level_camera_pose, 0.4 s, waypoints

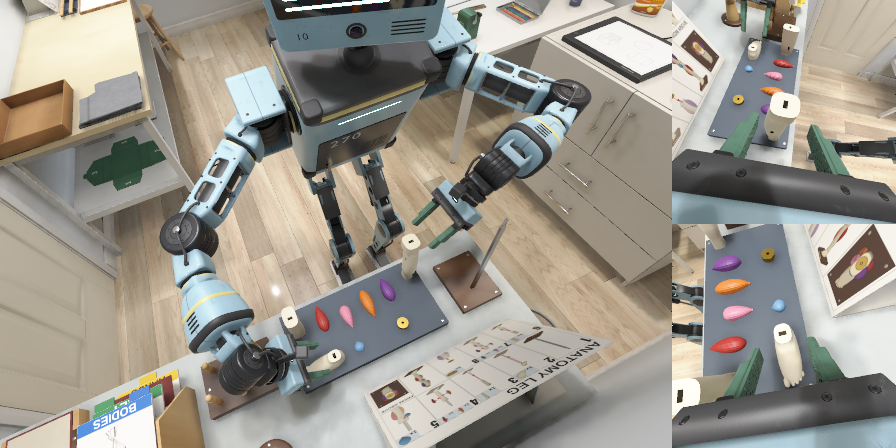R -131 835 202, 55 79 26, 42 0 -91, 58. L 139 722 461, -69 66 -30, -39 0 92, 64. Base. Camera 907, -9 82 57, 99 11 0
R467709301555579526542500409058 L535681365431566470461500592064 B500500500

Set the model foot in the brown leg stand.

R468721301555579527544500410058 L527686361431566470460500592064
